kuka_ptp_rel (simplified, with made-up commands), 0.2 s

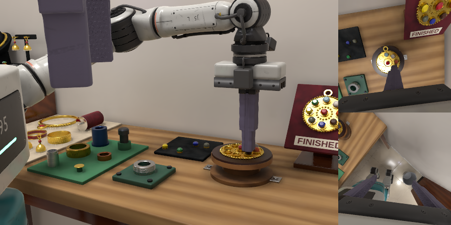R joints 161 37 -112 88 -35 115 -127, 307 -208 303, 0 0 -100, 0 -100 0, 128. L joints 119 29 -110 70 -65 93 -86, 546 208 77, 1 0 -100, 84 -55 1, 0. Torso joints 212. Base. Camera 357 -512 331, 4 97 -24, 100 -5 -3

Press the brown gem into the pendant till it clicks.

R: PTP_REL {A1 -0.11, A2 -0.15, A3 -0.02, A4 -0.25, A5 -0.04, A6 0.06, A7 -0.11}
L: PTP_REL {A1 -0.49, A2 0.23, A3 -0.09, A4 0.44, A5 -0.30, A6 -0.66, A7 0.21}
L: GRIP(0.5)
